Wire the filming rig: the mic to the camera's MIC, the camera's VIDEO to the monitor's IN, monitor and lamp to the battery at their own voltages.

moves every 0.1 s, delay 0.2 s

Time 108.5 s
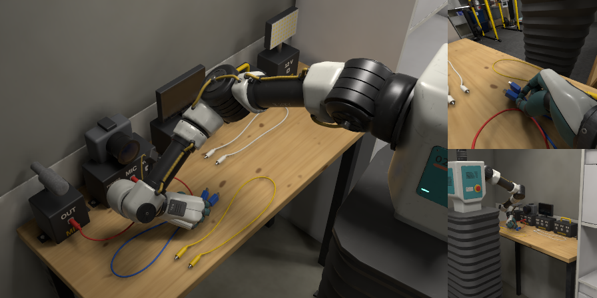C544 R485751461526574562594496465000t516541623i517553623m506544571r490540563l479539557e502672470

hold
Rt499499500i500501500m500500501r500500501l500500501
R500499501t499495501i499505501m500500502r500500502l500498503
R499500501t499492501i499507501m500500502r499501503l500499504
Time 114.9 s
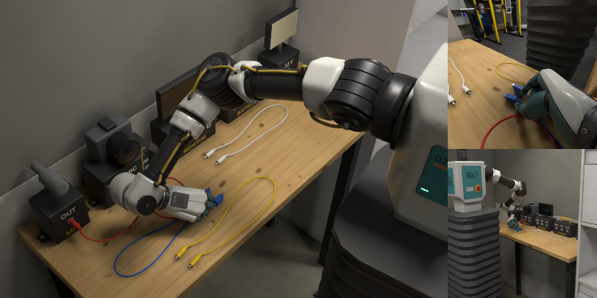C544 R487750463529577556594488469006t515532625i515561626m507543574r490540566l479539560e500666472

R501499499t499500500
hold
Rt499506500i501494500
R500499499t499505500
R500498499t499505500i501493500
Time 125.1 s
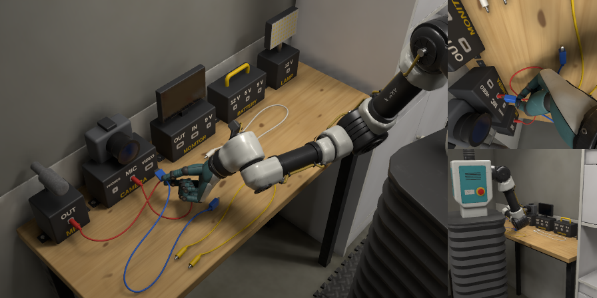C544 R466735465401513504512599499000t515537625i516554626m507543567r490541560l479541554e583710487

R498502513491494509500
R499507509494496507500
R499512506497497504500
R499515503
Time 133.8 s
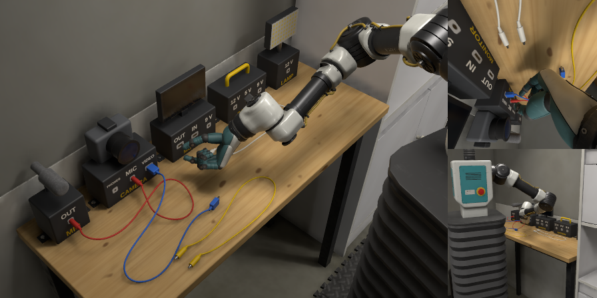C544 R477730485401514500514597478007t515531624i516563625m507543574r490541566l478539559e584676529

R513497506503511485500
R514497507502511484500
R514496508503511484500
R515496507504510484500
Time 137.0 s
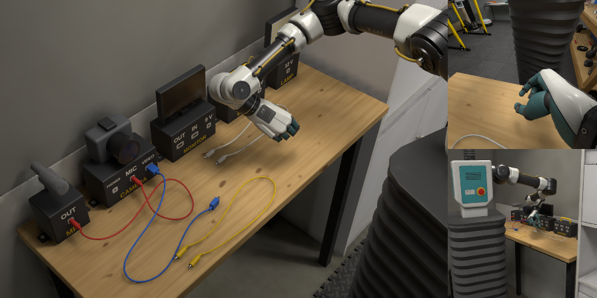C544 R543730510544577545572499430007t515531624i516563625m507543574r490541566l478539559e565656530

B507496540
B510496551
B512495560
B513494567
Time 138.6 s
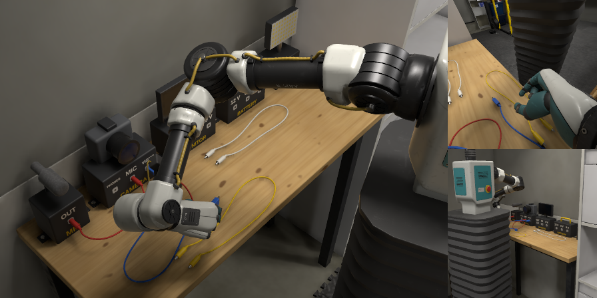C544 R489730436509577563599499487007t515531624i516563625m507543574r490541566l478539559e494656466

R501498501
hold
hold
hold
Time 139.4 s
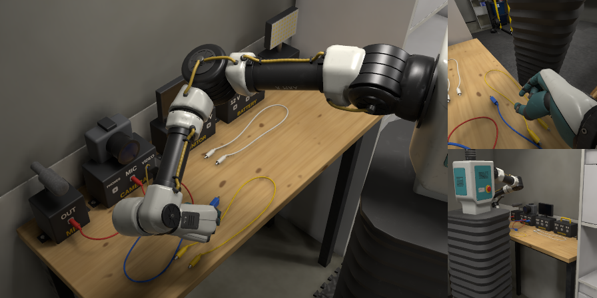C544 R489731436510577563599499486007t515531624i516563625m507543574r490541566l478539559e493655464

R500514524499516497500
R500514524499517496500
R501514524500516496500
R502513522500515496500
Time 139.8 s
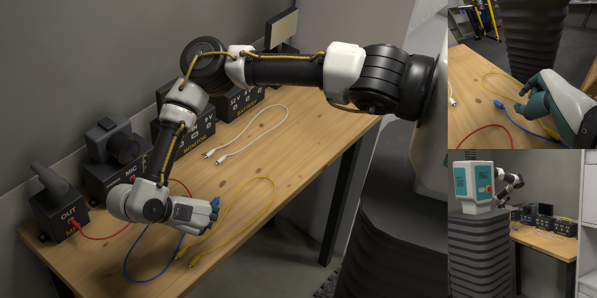C544 R489737445526577558594494466007t515531624i516563625m507543574r490541566l478539559e493651465

R502510518500512497500
R501506512500508498500
R501502506500504499500
hold
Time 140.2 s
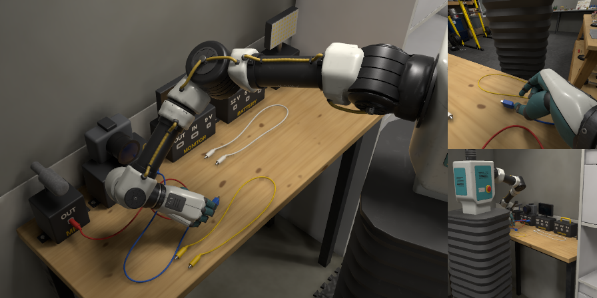C544 R489743454543575550584488446007t515531624i516563625m507543574r490541566l478539559e496656469

hold
hold
hold
R501497499
R502497499
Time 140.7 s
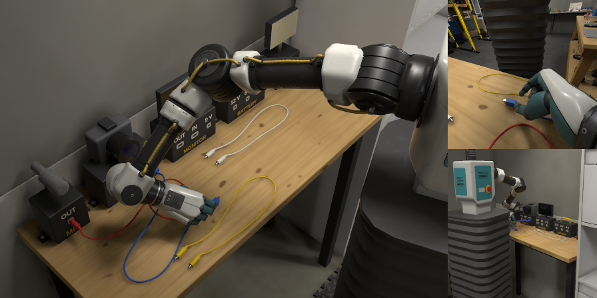C544 R489744455545575549581488443007t515531624i516563625m507543574r490541566l478539559e497658469

R502497499
hold
hold
R503504500
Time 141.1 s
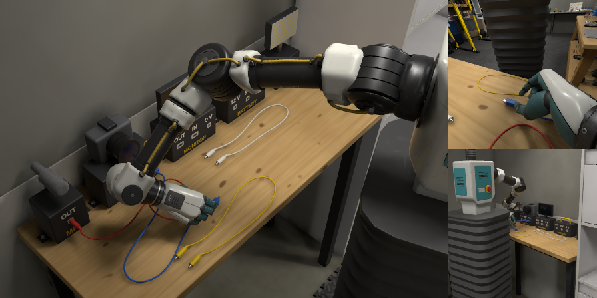C544 R489744455545575549582488443007t515531624i516563625m507543574r490541566l478539559e497658469

R504510501
R504511501500500501500
R503508500
R503507500
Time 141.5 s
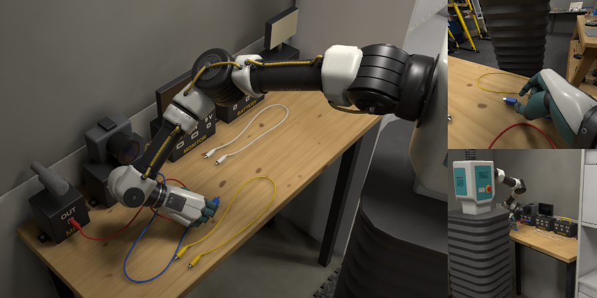C544 R490747456545575549581488443007t515531624i516563625m507543574r490541566l478539559e498661470

R502506500
hold
hold
R502498499
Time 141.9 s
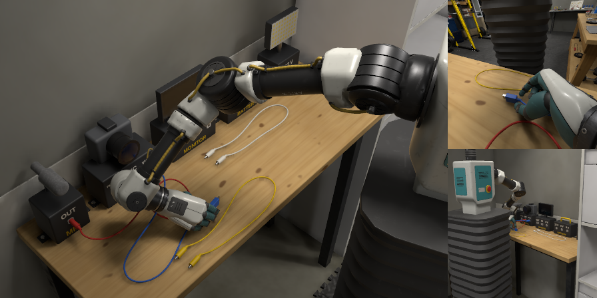C544 R491751456545575549582488443007t515531624i516563625m507543574r490541566l478539559e501666470

hold
Rt499503500i500497500
hold
Rt500504500
Rt500504500i500497500
Ri500497500
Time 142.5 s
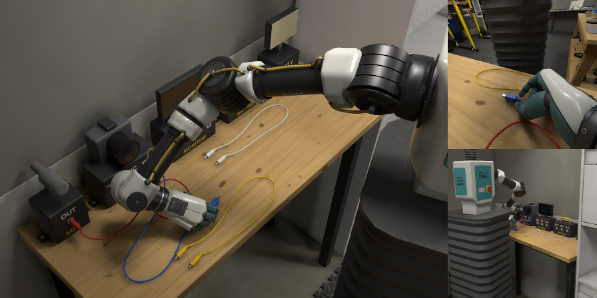C544 R491751456544575549582488444004t515533624i516561625m507543574r490541566l478539559e501666470

Rt499503500i500497500
Rt499504500i500497500
Ri501496500
Rt500501500i500501500
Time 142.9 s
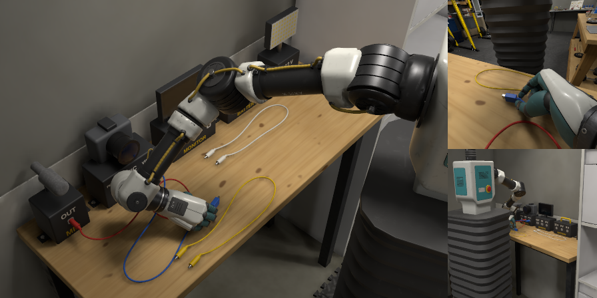C544 R491751456545575549582488444000t515537624i516558625m507543574r490541566l478539559e501666470

Rt501505498i501495498m500500499
Rt501510497i502490497m500500497r500500497l501501498
Rt501512496i502487496
Rt501508498i501491498m500500497r500500497l501501497
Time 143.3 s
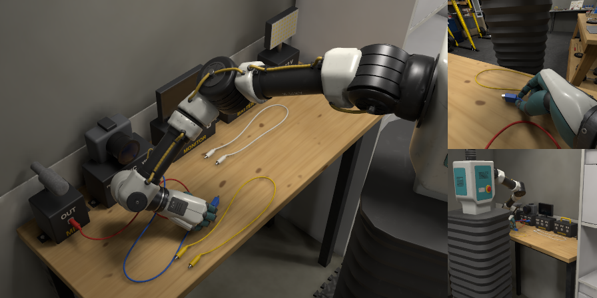C544 R491751456545575549582488444000t515539624i516557625m507543574r490541566l478539559e501666470

Rt500505498i500495498m500500497r500500497
Rm500500497l500500498
Rm500500497r500500497l500500498
Rr500501498
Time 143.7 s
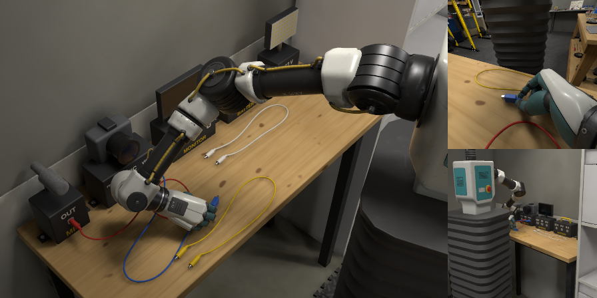C544 R491751456545575549582488444000t515539624i516556626m507544570r490541562l479540556e501666470

R501498498500499500500
R499496496501497502500
R497494493503495504500
R494491489505492507500
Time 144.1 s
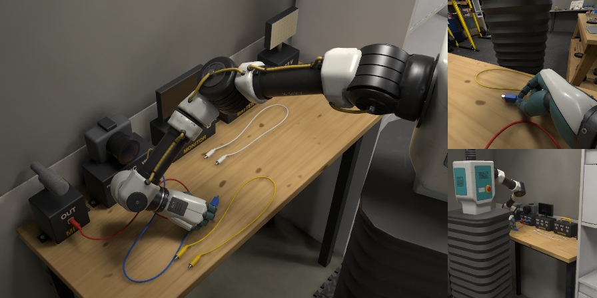C544 R491751456544575549582488444000t515539624i516556625m507544567r490541559l479540554e501667470

R491489484505490510500
R491488483506489511500
R493489484506489512500
R494491485505489512500
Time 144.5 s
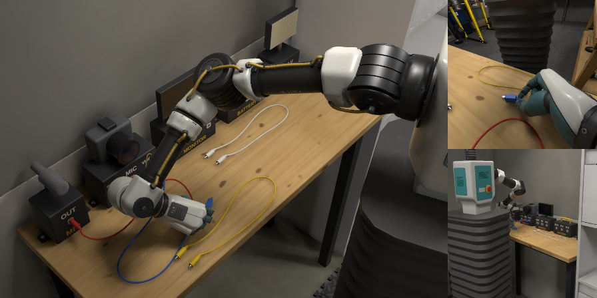C544 R487748452531576558588500453000t515539624i516556625m507544567r490541559l479540554e499663469

R495491487505489513500
R497492488504490513500
R498493490504490513500
R499495492504490513500
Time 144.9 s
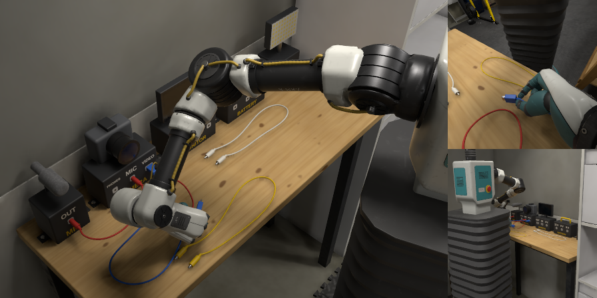C544 R483745446507574567593519469000t515539624i516556625m507544567r490541559l479540554e497659468

R500496493503489513500
R501496494502489513500
R502497495502490513500
R503498497501490514500
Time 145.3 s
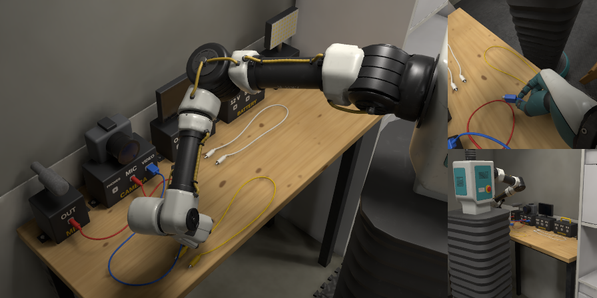C544 R481743443482569570591539485000t515539624i516556625m507544567r490542559l479540554e496657468

R503499498500490514500
R503499499500490513500
R504499501500491513500
R503499503499491513500
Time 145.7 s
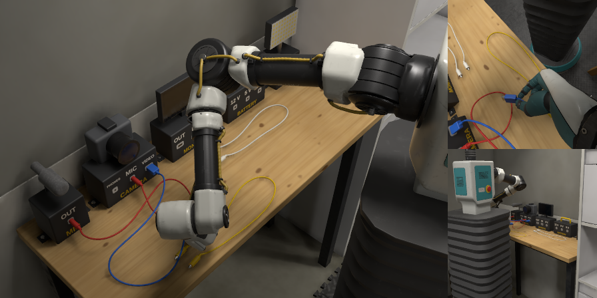C544 R481742442458562566582557499000t515539624i516556625m507544567r490542559l479540554e496655469

R502499504498491513500
R502500505498492512500
R503500506498492511500
R504500507498492511500e515511519
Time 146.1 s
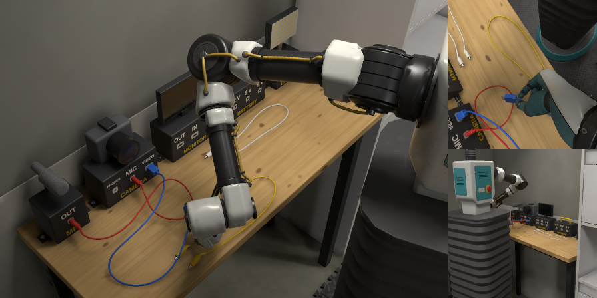C544 R481742443438552559569572509000t515539624i516556625m507544567r490542559l479540554e496652471

R504499507497492510500e519514523
R504498506498494509500t501506498i501494498e514508517
R502497505499495507500t501506499i501494499m500500499e508502510
Re504501505
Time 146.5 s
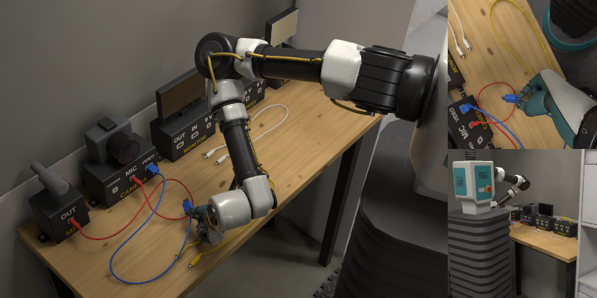C544 R481742445424543549555582513000t515539624i516556625m507544567r490542559l479540554e501654478

hold
R501499498500500500500
hold
R501499499
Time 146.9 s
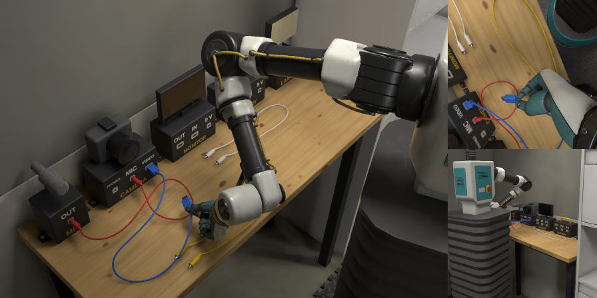C544 R481742447420539545550586514000t515539625i516556626m507544567r490542559l479540554e503655480

R499498498
R498498496500499501500t501508498i501493498e503504502 B499500498
R498498494l500501499e516519511 B498501496
R498499493500499500500e523528513 B497501495
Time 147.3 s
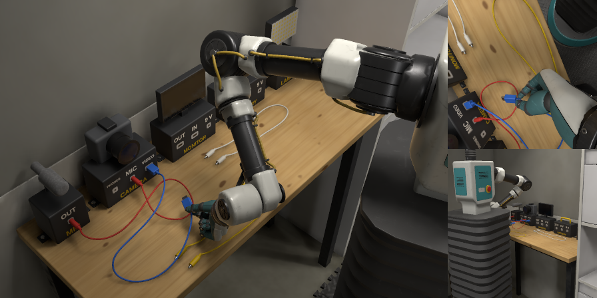C544 R481741447420539545550586514000t515539625i516556626m507544566r490542559l479540554e502654480

R498499491t500509497i501492497m500501499r499500499 B497501494
R497499489500498500500i501491497 B496501492
R496499487t501509497r500501499l500500499 B496501491
R495498485500498500500m500500499r500501499 B495501490
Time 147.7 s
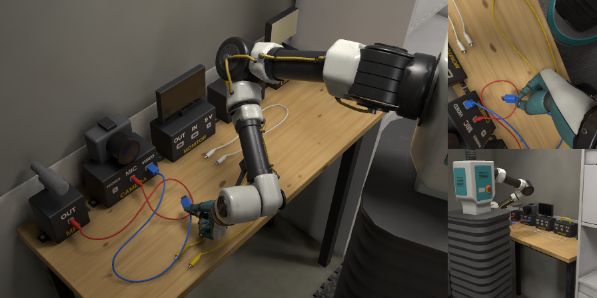C544 R481741447420539545549586514000t515539625i516556626m507544566r490542559l479541553e513664486

R494499483500497501500 B494502489
R494499482501497501500t501510497i502490497r500500499 B494502487
R495498481501497500500m500500499 B493502486
R493498479500497500500l500501499 B493502485
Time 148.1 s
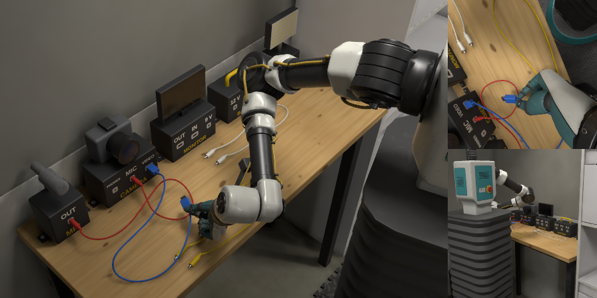C544 R481742447420539545549586514000t515539625i516556626m507545565r490542558l478541553e524677490

R492499478500496501500m500500499r500501499 B492502484
R491499477500496501500i501490496m500500499 B492503482
R491499476500496500500t501511496i501489496r500501499 B491503482
R491498474500496500500 B490503481
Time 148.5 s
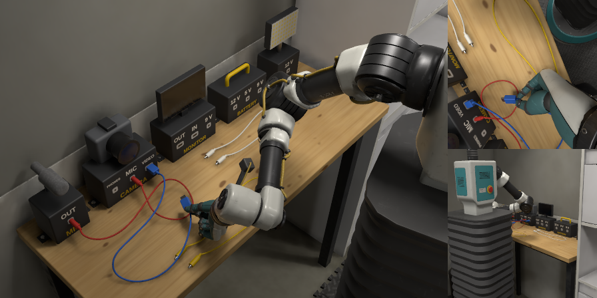C544 R481741447419539545549586514000t515539625i517556626m507545564r490542557l478542552e537691488

R491499472500496500500m500500499l500500499 B490503480
R490499473500496500500t502512496 B490503479
R490498471500496501500 B490503478
R489498471501495501500i502488496 B489503478
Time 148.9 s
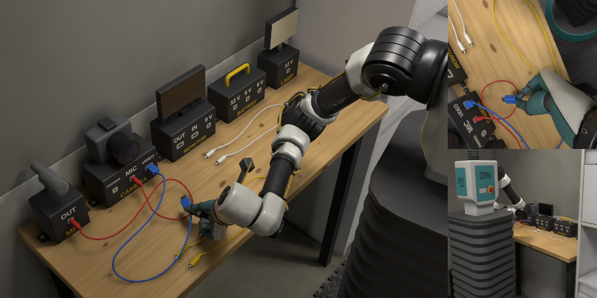C544 R481742447420539545550586514000t514539625i516556626m507545563r490543556l478542551e548702483

R489499470501495500500 B489503477
R489499470500495500500 B489503477
R489499469500495500500t502513496 B489504477
R488498468500495500500 B488504476
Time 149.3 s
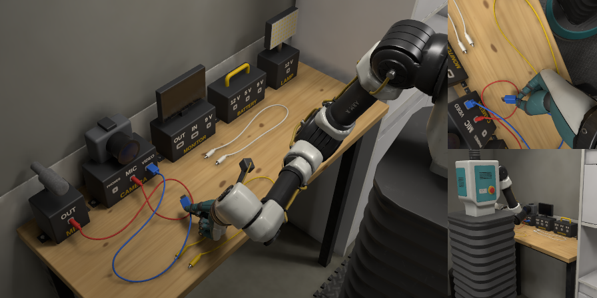C544 R481742447420539545550586514000t514539625i516555626m507545563r490543556l478542551e557709476

R489498468500495501500i502487496 B488504476
R489498468500495501500i502487495 B488504475
R488499468500495500500t502514495 B488503475
R488498468500495500500 B488503476
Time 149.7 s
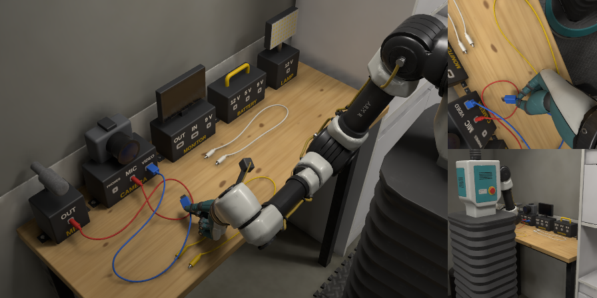C544 R481742447420539545549586514000t514539625i516555626m507545563r490543556l478542551e564712468

R488499468500495500500 B488504476
R489499469500495500500 B488504476
R489498468500495500500 B488503476
R489498470500495500500 B489503476
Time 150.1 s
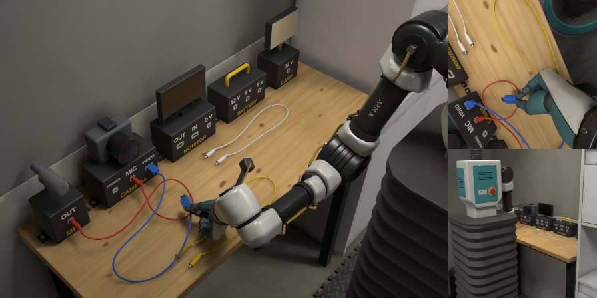C544 R481742447420539546550586514000t514540625i516555626m507545563r490543556l478542551e569713461

R488498470499495500500 B489504476
R489498471500495501500 B489504477
R490498471500495501500 B489503478
R491499471500496500500 B489503479
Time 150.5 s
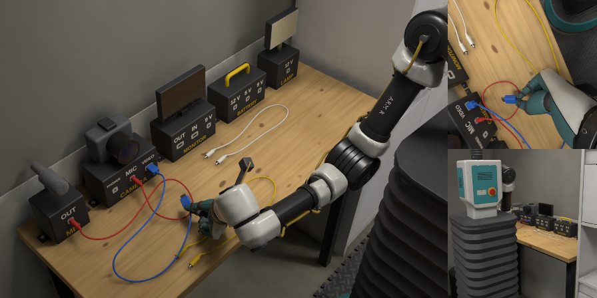C544 R481742448420539546550586514000t514540625i516555626m507545563r490543556l478542551e572710456

R490498473500496500500 B490503479
R491498474500496500500 B490503480
R491498475500496500500 B491503480
R492498477499496500500 B491503482
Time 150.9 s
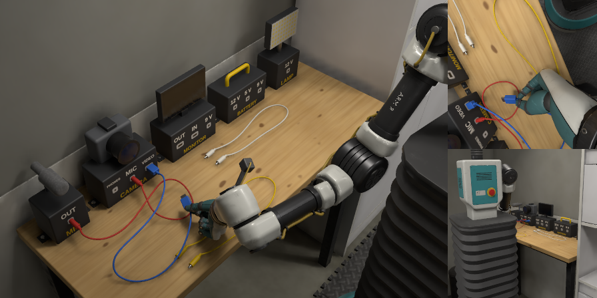C544 R481742448420539546549586514000t514540625i516555626m507545563r490543556l478542551e575707452

R492498478499496500500 B492502483
R493498479500496500500 B492502484
R493499481500497500500 B493502485
R493499482500497500500 B493502486
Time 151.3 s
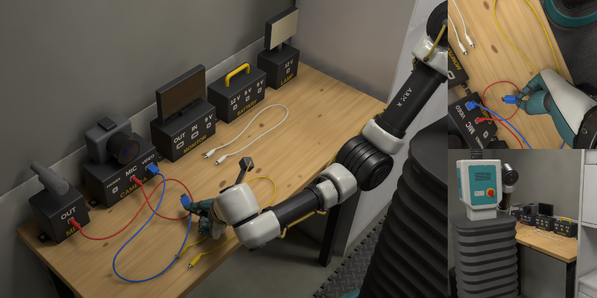C544 R481742448420539546550586513000t514540625i516555626m507545563r490543556l478542551e576703450

R494498483500497500500 B494502487
R496498485 B494502488
R496498487500498501500 B495502489
R496497488500498501500 B495501491
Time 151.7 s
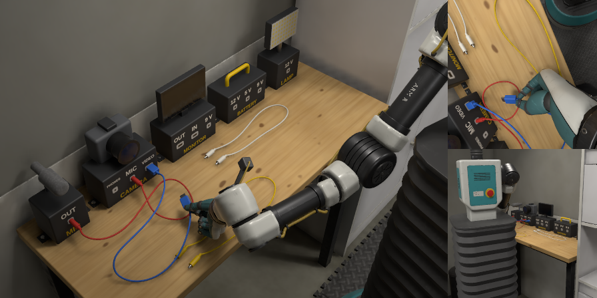C544 R481742448420539546550586514000t514540625i516555626m507545563r490543556l478542551e577699449

R498498490500498500500 B496501493
R498498492 B497501494
R498498494500499500500 B498501495
R499498495 B498500496
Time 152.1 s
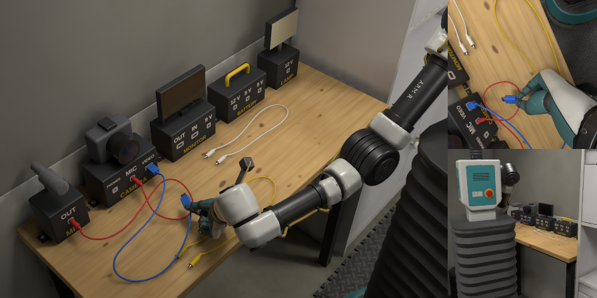C544 R481742448420539546550586514000t514540625i516555626m507545563r490543556l478542551e577696448

R500498497
R501498499
hold
hold
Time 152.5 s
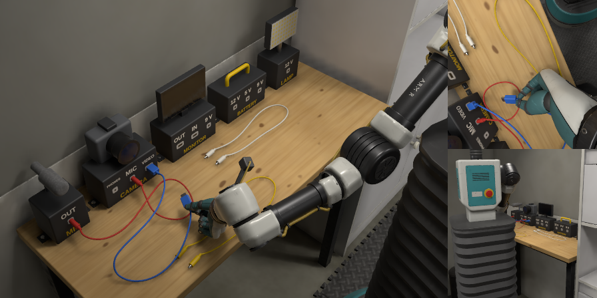C544 R481742448420539546550586514000t514540625i516555626m507545563r490543556l478542551e577695448

R506497510498498502500
R511496521495495504500
R516495531493493506500
R518493534492492507500
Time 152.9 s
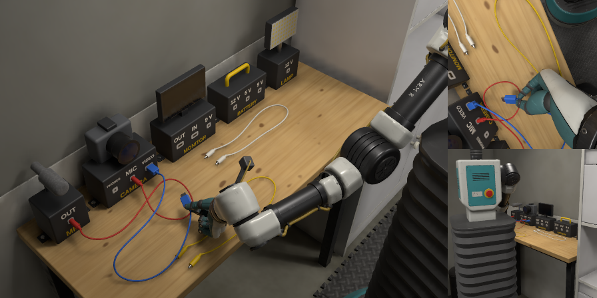C544 R481741450419539545549586513000t514540625i516555626m507545563r490543556l478542551e579697449

R518494539491491508500
R518494543490490509500
R516495546489490510500
R513496548489489510500
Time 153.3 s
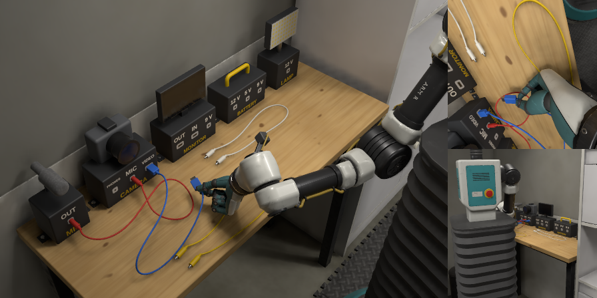C544 R488740464412535531539592507000t514540625i516555626m507545563r490543556l478542551e593710467

R509498549489489510500
R505500550489489509500
R503502545490490508500
R501503537492492507500
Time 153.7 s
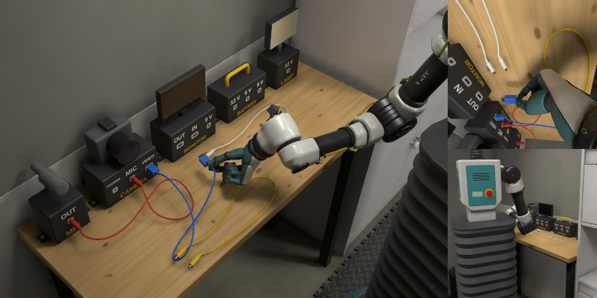C544 R493739484404525511525597497000t514540625i516555626m507545563r490543556l478542551e605711503

R499504528494494505500
R497505522496496503500
R497505514498497502500
hold
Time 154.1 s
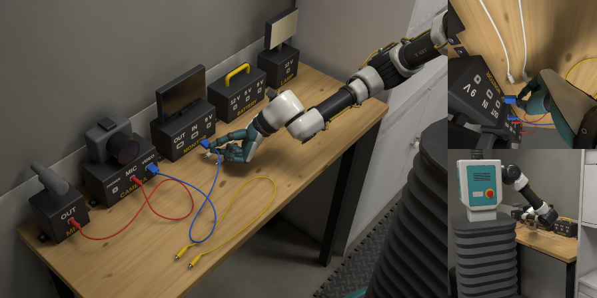C544 R493740500401516497516598487000t514540625i516555626m507545563r490543556l478542551e608695532

R500499501
hold
hold
hold
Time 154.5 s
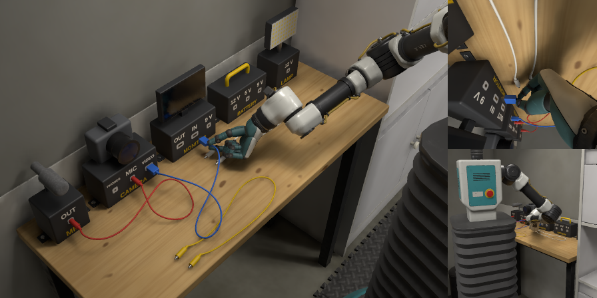C544 R493742504401514494515598485000t514540625i516555626m507545563r490543556l478542551e608692536

hold
R500500499
R500501499
hold
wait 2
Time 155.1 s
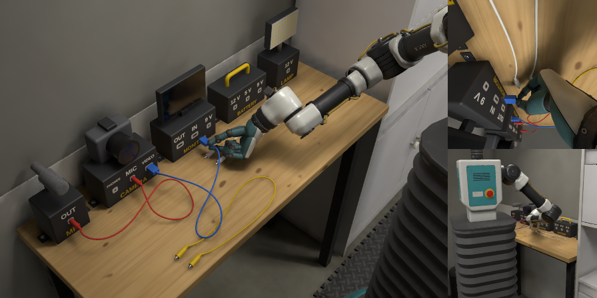C544 R493742504401514494515598485000t514540625i516555626m507545563r490543556l478542551e608692536

R497496503500496496500
R494495506501493493500
R495496505501494495500
hold
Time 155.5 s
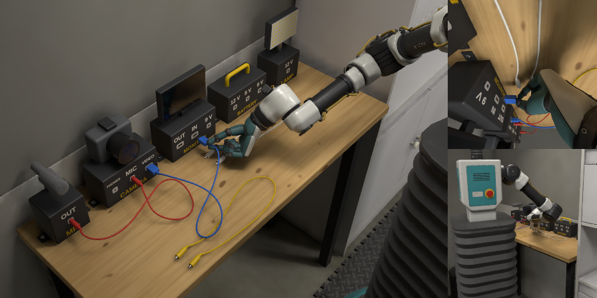C544 R492742505402517490519597486000t514540625i516555626m507545563r490543556l478542551e607690537

hold
hold
hold
hold
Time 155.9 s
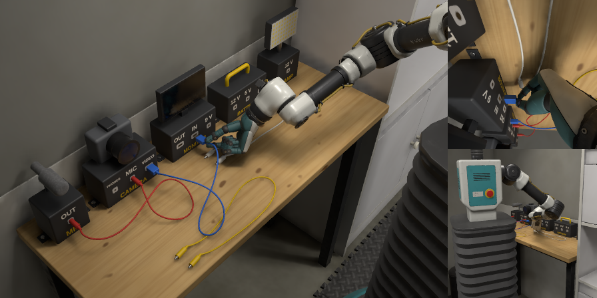C544 R491742506403520487522597487000t514540625i516555626m507545563r490543556l478542551e603686540

R501499500498501503500
R501500500496501505500
R500500501497501504500
R498499502
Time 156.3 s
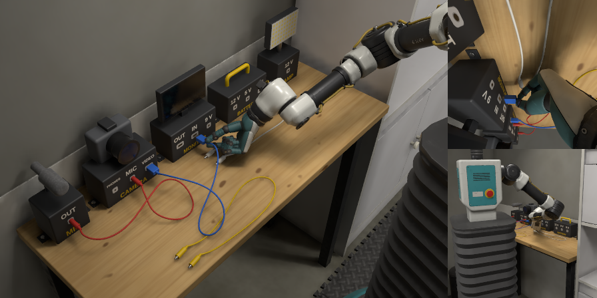C544 R491742507402518487519597485000t514540625i516555626m507545563r490543556l478542551e604686540

R497498502
R496498502
R496498502
R497499502500500500500
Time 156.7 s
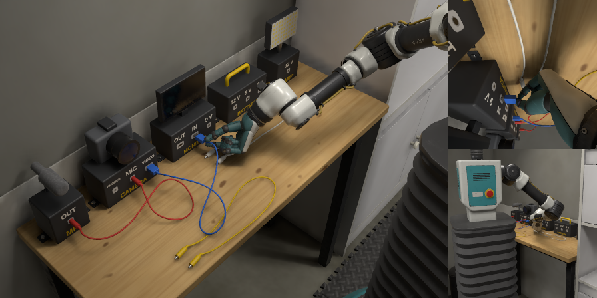C544 R490742508402515487517597483000t514540625i516556626m507545563r490543556l478542551e605686540

R497499502
hold
hold
hold
